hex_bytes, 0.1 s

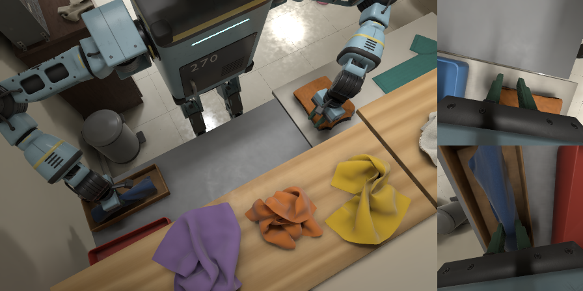R -415 957 183, 0 100 -1, 47 -1 -88, 21. L 312 938 471, -24 97 -11, -47 -1 88, 28. Base. Camera 1045, -5 93 37, 100 6 0

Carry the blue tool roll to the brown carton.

8007EE811800800800DB1800800800800800800BE6800800800
